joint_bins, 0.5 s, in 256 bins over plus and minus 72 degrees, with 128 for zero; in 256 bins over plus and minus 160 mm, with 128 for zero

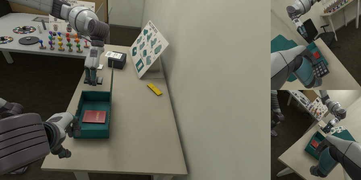R joints 75 64 -56 99 104 -67 -72, 673 -321 896, 17 1 -99, -4 100 0, 50, tips 22 23 153, 29 93 154, 6 93 154. L joints 83 41 -66 99 91 -66 -42, 673 63 870, -1 0 -100, -1 100 0, 52, tips 22 -19 153, 30 -92 154, 6 -91 154. Torso joints 462. Base. Camera 836 -572 1384, 9 74 -67, 99 -2 11

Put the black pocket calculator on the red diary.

128 128 128 128 128 128 128 107 128 128 128 128 128 128 128 128 128 133 108 122 118 118 131 142 81 128 128 128 128 128 128 128 128 128 128 128 128 128
